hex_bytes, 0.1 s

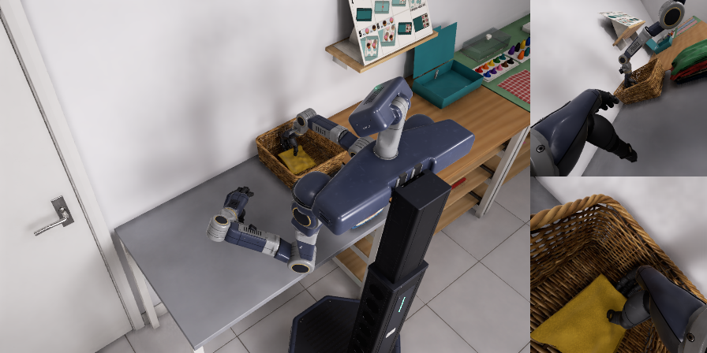R 111 1554 1624, 15 98 -15, -68 21 70, 40, tips 15 19 125, 21 74 125, 4 74 125, -12 75 122, -28 77 110. L -75 1404 1167, 17 86 47, -28 50 -82, 96, tips 15 9 124, 21 -103 125, 4 -103 126, -12 -104 122, -27 -100 104. Base. Camera 2389, 0 73 69, 100 0 0

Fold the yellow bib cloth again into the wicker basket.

800800800800800800955800800800800800800800800800800800800800800800800800800800800800012800800800800800800800800800800800800800800800800800800
